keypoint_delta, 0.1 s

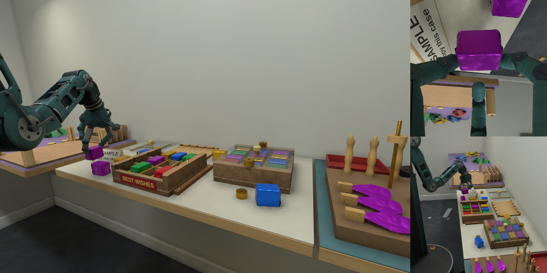R -442 165 697, -41 90 13, -69 -22 -69, 45, tips 0 -36 152, 32 19 153, -17 10 148. Base. Camera 261, -1 21 98, 100 4 0

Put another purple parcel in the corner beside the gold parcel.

R536466501493497490511503513t500512497i484491495m501500500 B500500500
